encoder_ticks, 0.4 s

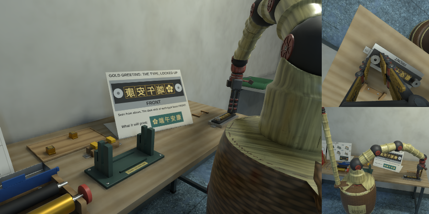R joints 71 60 17 48 1 54 -94, 296 -745 858, 1 0 -100, -39 92 -1, 28. Torso joints 292. Base. Camera 95 528 1229, 44 -85 -30, -88 -48 6
2851,2730,2242,2596,2055,2665,982,28,292,0,0,2048

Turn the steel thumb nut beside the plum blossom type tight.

2851,2729,2242,2598,2051,2667,1576,14,292,0,0,2048
